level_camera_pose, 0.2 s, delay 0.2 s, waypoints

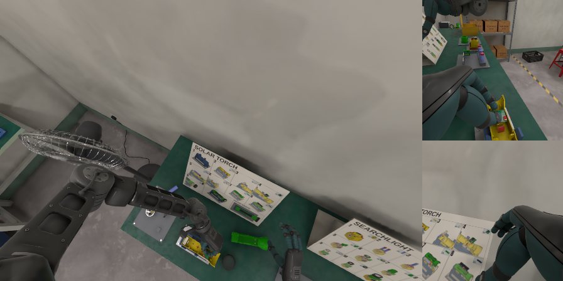R 239 764 -75, -19 64 74, 38 -65 66, 80, tips 15 -1 124, 21 94 125, 4 95 125, -12 95 122. L -12 880 -150, -21 82 -54, -90 6 43, 0, tips 15 -35 125, 16 -56 126, 7 -44 74, -10 -40 66. Base. Head 6 69. Camera 1790, 0 93 36, 100 0 0
R560691231481564574538435566080t500500500i500500500m500500500r500500500 L497720213479582446410506543000t500500500i500500500m500500500r500500500 B500500500 E500500

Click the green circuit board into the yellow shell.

L497721212479582446410506543001t500493500i501505500
